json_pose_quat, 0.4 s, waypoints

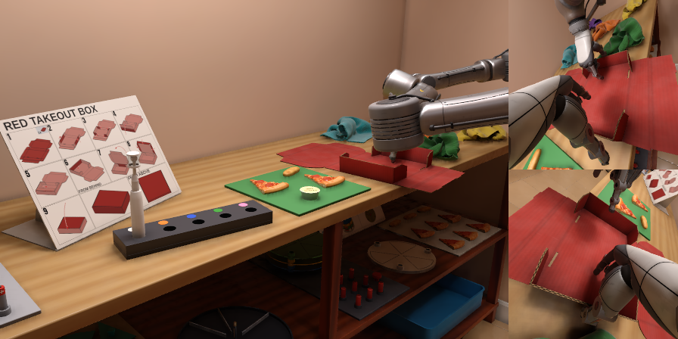R 681 -146 909, -5 -25 -97, 15 96 -25, 46, tips 12 8 132, 16 94 134, 6 47 80, -11 44 72. L 609 65 975, 0 0 -100, -65 76 0, 74, tips 9 10 133, 16 -113 134, 7 -47 80, -11 -43 71. Base. Camera -81 1388 1360, 66 -69 -30, -73 -69 0
{"right": {"position": [0.681, -0.146, 0.909], "rotation": [0.015, -0.077, -0.989, 0.126], "gripper": 0.046, "thumb": [0.012, 0.008, 0.132], "index": [0.016, 0.094, 0.134], "middle": [0.006, 0.047, 0.080], "ring": [-0.011, 0.044, 0.072]}, "left": {"position": [0.609, 0.065, 0.975], "rotation": [0.000, -0.343, 0.939, 0.000], "gripper": 0.074, "thumb": [0.009, 0.010, 0.133], "index": [0.016, -0.113, 0.134], "middle": [0.007, -0.047, 0.080], "ring": [-0.011, -0.043, 0.071]}, "base": [0.000, 0.000, 0.000]}

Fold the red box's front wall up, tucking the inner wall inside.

{"right": {"position": [0.694, -0.166, 0.909], "rotation": [0.018, -0.105, -0.986, 0.128], "thumb": [0.012, 0.008, 0.133], "index": [0.016, 0.093, 0.134], "ring": [-0.010, 0.044, 0.071]}, "left": {"position": [0.609, 0.064, 0.975], "thumb": [0.008, 0.010, 0.133], "ring": [-0.011, -0.044, 0.071]}, "base": [-0.020, -0.020, 0.052]}
